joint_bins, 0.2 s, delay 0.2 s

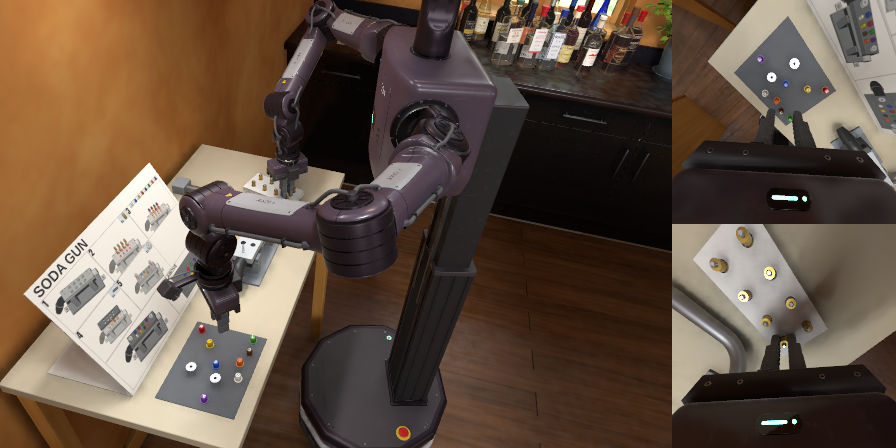R joints 84 60 -123 118 -56 -20 24, 329 -250 896, 0 0 -100, -87 -49 0, 11. L joints 109 61 -127 106 -69 3 -17, 446 320 1017, 0 0 -100, 49 -87 0, 25. Torso joints 861. Base. Camera 314 929 1812, -9 -75 -66, -100 5 9

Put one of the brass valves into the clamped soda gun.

143 138 137 144 106 137 139 0 128 128 128 128 128 128 128 58 128 128 128 128
